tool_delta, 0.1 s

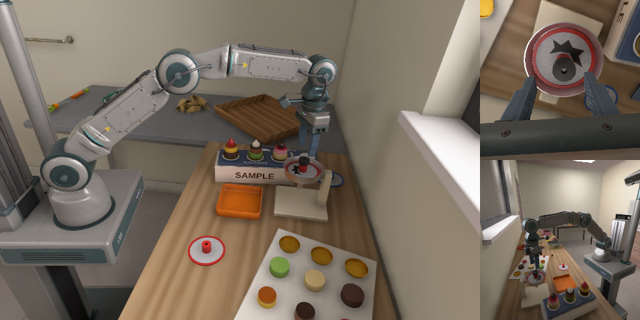R 209 430 766, 0 100 0, -27 0 96, 55. Base. Camera 656, 1 53 85, 100 -3 0

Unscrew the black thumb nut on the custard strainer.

R499503517500500510493 B500500500
